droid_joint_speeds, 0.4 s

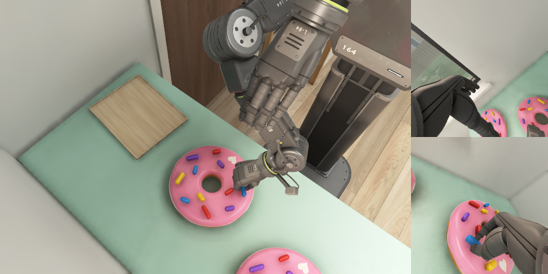R joints 95 10 -133 101 61 -77 148, 486 -89 873, 0 0 -100, 71 -71 0, 3, tips 13 28 104, 13 48 105, 6 38 52, -8 36 48, -18 35 43. L joints 147 -4 -119 72 120 -69 65, 515 -89 1325, 0 0 -100, -100 0 0, 81, tips 13 10 103, 18 -89 104, 3 -90 105, -11 -90 102, -24 -88 86. Torso joints 782. Base. Camera 783 14 1683, -38 -31 -87, -63 77 1

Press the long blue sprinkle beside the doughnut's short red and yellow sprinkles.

[-0.02, -0.01, -0.01, -0.02, -0.01, 0.01, 0.00, 1.00, 0.000, 0.000, 0.000, 0.000, 0.000, 0.000, 0.000, 0.000, 0.000, 0.000, 0.000, 0.000, 0.000, 0.000, 0.000, 0.00, 0.00, 0.00, 0.00, 0.00, 0.00, 0.00, 0.00, 0.000, 0.000, 0.000, 0.000, 0.000, 0.000, 0.000, 0.000, 0.000, 0.000, 0.000, 0.000, 0.000, 0.000, 0.000, 0.000, 0.000, 0.000, 0.000]
